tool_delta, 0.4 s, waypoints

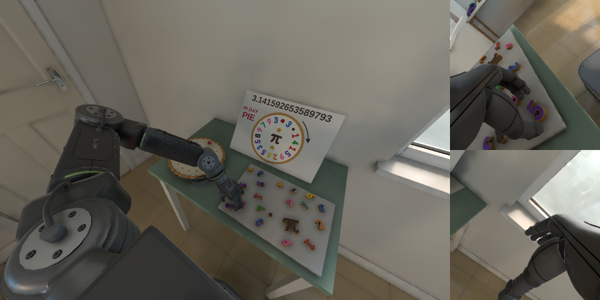R 527 256 124, 0 100 0, 57 0 82, 81, tips 13 -10 103, 18 89 104, 3 90 105, -11 90 102, -24 88 86. L 17 547 283, 0 100 0, -85 0 53, 44, tips 13 -11 104, 20 -68 105, 5 -67 105, -8 -34 56, -18 -33 50. Base. Camera 584, 0 69 72, 100 0 0

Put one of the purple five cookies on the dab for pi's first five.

R500500500 L500500516500500500499t500500500i500500500m500499500r500500500l501500500 B500500500
